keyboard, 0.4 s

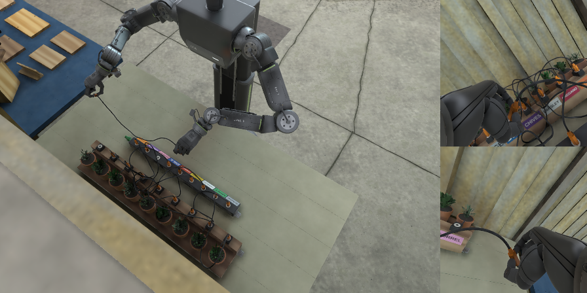R -561 1115 903, -14 95 -29, -80 -28 -53, 3, tips 14 28 90, 15 49 91, 5 38 53, -9 36 47, -18 35 43. L -165 1114 616, -41 87 -26, 53 47 70, 4, tips 15 -27 90, 15 -49 91, 6 -38 53, -9 -36 47, -18 -35 43. Base. Camera 1314, 0 87 50, 100 0 0

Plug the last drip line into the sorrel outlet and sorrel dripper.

R> a16 s43 k8 e4 l5 x3 thumb 0 3 -2 index 1 -3 -2 L> a24 f18 w12 i5 q7 j8 x4 thumb 1 -4 -1 index 1 3 -2
